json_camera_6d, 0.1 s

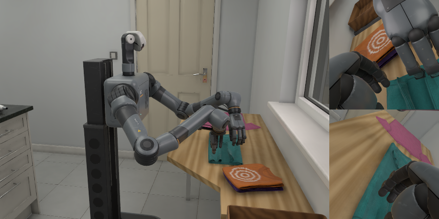R 242 190 1380, 2 94 34, 17 -34 92, 39, tips 16 19 123, 26 75 124, 6 75 125, -15 75 121. L 348 158 1417, -1 96 27, -12 -27 96, 40, tips 16 -19 124, 26 -74 125, 6 -75 125, -15 -75 121. Base. Camera 614, 0 -97 -26
{"right": {"position": [0.242, 0.190, 1.380], "rotation": [-0.985, -0.041, 0.167, 0.170, -0.342, 0.924], "gripper": 0.039, "thumb": [0.016, 0.019, 0.123], "index": [0.026, 0.075, 0.124], "middle": [0.006, 0.075, 0.125], "ring": [-0.015, 0.075, 0.121]}, "left": {"position": [0.348, 0.158, 1.417], "rotation": [-0.993, 0.021, -0.114, -0.116, -0.269, 0.956], "gripper": 0.040, "thumb": [0.016, -0.019, 0.124], "index": [0.026, -0.074, 0.125], "middle": [0.006, -0.075, 0.125], "ring": [-0.015, -0.075, 0.121]}, "base": [0.000, 0.000, 0.000]}

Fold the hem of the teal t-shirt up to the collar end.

{"right": {"position": [0.243, 0.200, 1.383], "rotation": [-0.985, -0.039, 0.167, 0.171, -0.341, 0.924], "gripper": 0.039, "thumb": [0.016, 0.019, 0.123], "index": [0.026, 0.074, 0.124], "middle": [0.006, 0.075, 0.124], "ring": [-0.015, 0.075, 0.121]}, "left": {"position": [0.351, 0.178, 1.400], "rotation": [-1.000, 0.004, -0.011, -0.011, -0.276, 0.961], "gripper": 0.040, "thumb": [0.016, -0.019, 0.124], "index": [0.026, -0.074, 0.125], "middle": [0.006, -0.075, 0.124], "ring": [-0.015, -0.075, 0.121]}, "base": [0.000, 0.000, 0.000]}
